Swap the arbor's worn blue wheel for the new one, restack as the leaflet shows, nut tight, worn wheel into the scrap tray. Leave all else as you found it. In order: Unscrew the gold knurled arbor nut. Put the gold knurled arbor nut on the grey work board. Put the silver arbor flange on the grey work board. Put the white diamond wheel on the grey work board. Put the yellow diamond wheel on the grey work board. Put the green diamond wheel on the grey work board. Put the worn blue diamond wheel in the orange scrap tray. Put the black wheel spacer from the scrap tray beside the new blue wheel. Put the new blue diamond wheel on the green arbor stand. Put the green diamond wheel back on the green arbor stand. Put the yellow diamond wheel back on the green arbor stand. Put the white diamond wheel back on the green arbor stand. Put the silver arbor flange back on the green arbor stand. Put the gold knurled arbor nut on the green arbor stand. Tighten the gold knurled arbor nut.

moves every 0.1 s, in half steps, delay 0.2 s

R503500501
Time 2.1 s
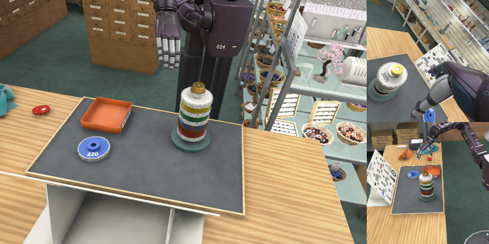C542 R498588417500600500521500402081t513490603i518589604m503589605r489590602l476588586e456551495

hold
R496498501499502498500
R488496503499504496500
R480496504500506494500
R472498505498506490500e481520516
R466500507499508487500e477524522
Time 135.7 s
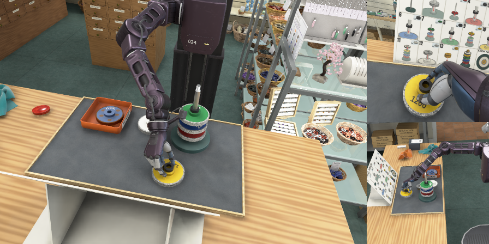C542 R502657373545586476453500412023t514514605i513563606m505537563r492534555l482533550e465595460

R503502503t501521495i502481495
R501498501i502481495m500500497r500500497l501501498
R501490501t500520495i502480494m500500497l501500498
R501472501t500517496i501483495r500500498
R503448503t501515497i502485496m500500497r500500498l500500498e494464503
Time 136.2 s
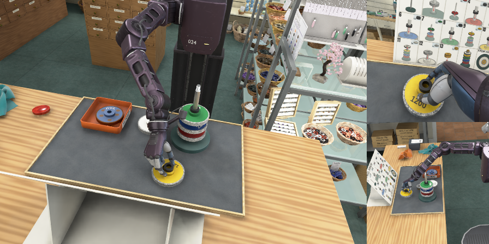C542 R502657373545586476453500412020t514516604i513561605m505537560r492533553l483533548e465595460

R504426504t502517496i502483496r500500498l500500498e494448505
R504412504t502516497i502485497m500500497r500500498
R505406509t502518496i502483496r500500498l500500498
R508406515t502519496i503481495m500500498r500501498
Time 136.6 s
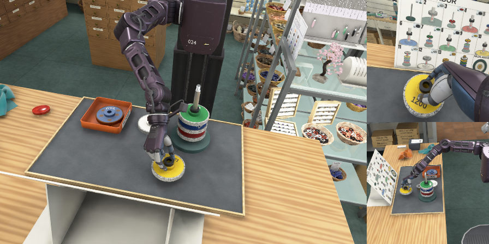C542 R502649373545586476453500412020t513516604i513561605m505537556r492533551l482533545e464588461

R512406522500494500500t502520495i503479494m500501498l500501499e485444519
R514402528500488500500e483442523
R517400536500484500500r500501499
R520400544500482500500
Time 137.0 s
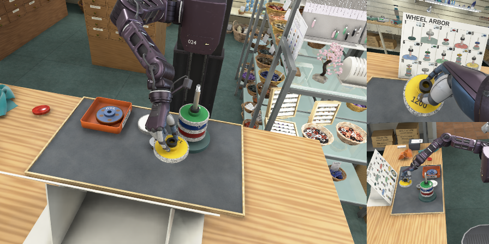C542 R503629375546586476454500411020t513517604i513562605m505537554r492534548l482533544e461577464

R523400549500482500500
R526404552500482500500
R529414560500482500500i502480494r499501499l500501499e481456533
R535428571500480500500e481458536
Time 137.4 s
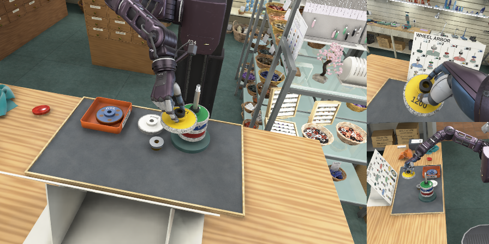C542 R507606385548586482466499406021t513517604i513562605m505538553r492535548l482534543e455564472

R542450586501480499500e477464537
R543476593501482499500e476472536
R537498580501486501500
R529510560501488501500
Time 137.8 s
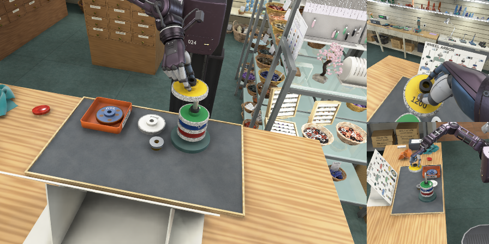C542 R513594398550586488478500402021t513516604i512561605m505538553r491536547l482535543e451558478

R521522535
R512528519
R505520509
hold
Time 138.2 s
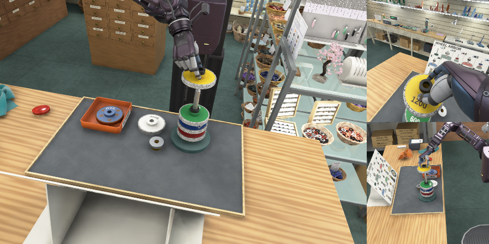C542 R519596411551586492486500401021t513516604i512561605m505538553r491536547l482535543e448555482

hold
hold
hold
hold
hold
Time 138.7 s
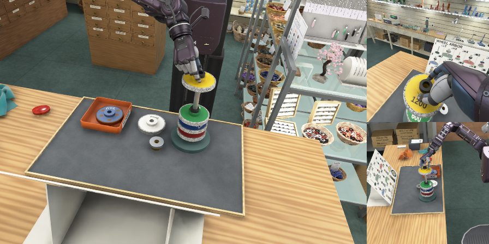C542 R520599412551586493486500401021t513516604i512561605m505538553r491536547l482535543e448556481

R504508502
R506518503
R506526503
R504530502
R501534501
R501538501
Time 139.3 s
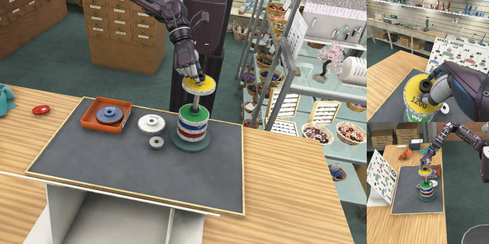C542 R520602412551586493486500401021t513516604i512561605m505538553r491536547l482535543e448557481

R503552503e498520489
R503564503e498526486
R503558503e498528486
R501544501e498524489
